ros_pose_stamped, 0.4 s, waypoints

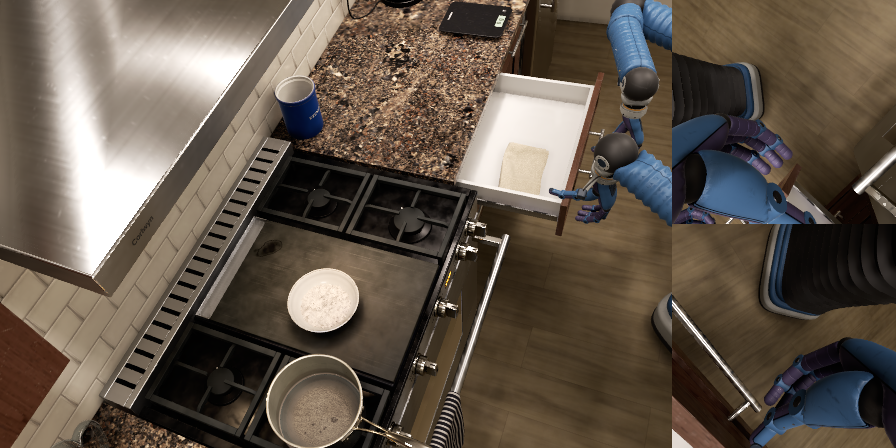R 479 -393 886, 61 -23 -76, -56 55 -62, 24, tips 15 21 144, 23 60 143, 6 60 142, -10 60 138. L 735 -200 1023, 38 -59 -71, 51 -51 69, 87, tips 15 10 141, 23 -92 142, 6 -93 142, -11 -94 137. Camera 1418 565 2310, -9 -61 -79, -92 36 -17
right_pose: {position: {x: 0.4791, y: -0.3934, z: 0.8856}, orientation: {x: -0.399, y: 0.848, z: -0.251, w: 0.243}}
right_gripper: {position: 0.0237}
right_thumb: {thumb_x: 0.0152, thumb_y: 0.0211, thumb_z: 0.1444}
right_index: {index_x: 0.0229, index_y: 0.0599, index_z: 0.1427}
right_middle: {middle_x: 0.0058, middle_y: 0.0596, middle_z: 0.1423}
right_ring: {ring_x: -0.0101, ring_y: 0.0604, ring_z: 0.1375}
left_pose: {position: {x: 0.7355, y: -0.2004, z: 1.0229}, orientation: {x: 0.865, y: 0.327, z: 0.080, w: 0.371}}
left_gripper: {position: 0.0872}
left_thumb: {thumb_x: 0.0147, thumb_y: 0.0098, thumb_z: 0.1410}
left_index: {index_x: 0.0230, index_y: -0.0921, index_z: 0.1423}
left_middle: {middle_x: 0.0060, middle_y: -0.0927, middle_z: 0.1422}
left_ring: {ring_x: -0.0108, ring_y: -0.0935, ring_z: 0.1371}

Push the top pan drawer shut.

right_pose: {position: {x: 0.4836, y: -0.3980, z: 0.8669}, orientation: {x: -0.400, y: 0.847, z: -0.251, w: 0.244}}
right_gripper: {position: 0.0101}
right_thumb: {thumb_x: 0.0152, thumb_y: 0.0291, thumb_z: 0.1444}
right_index: {index_x: 0.0230, index_y: 0.0526, index_z: 0.1427}
right_middle: {middle_x: 0.0058, middle_y: 0.0529, middle_z: 0.1423}
right_ring: {ring_x: -0.0100, ring_y: 0.0534, ring_z: 0.1376}
left_pose: {position: {x: 0.7349, y: -0.1977, z: 1.0231}, orientation: {x: 0.865, y: 0.329, z: 0.081, w: 0.370}}
left_gripper: {position: 0.0877}
left_thumb: {thumb_x: 0.0148, thumb_y: 0.0097, thumb_z: 0.1411}
left_middle: {middle_x: 0.0061, middle_y: -0.0933, middle_z: 0.1422}
left_ring: {ring_x: -0.0108, ring_y: -0.0933, ring_z: 0.1371}
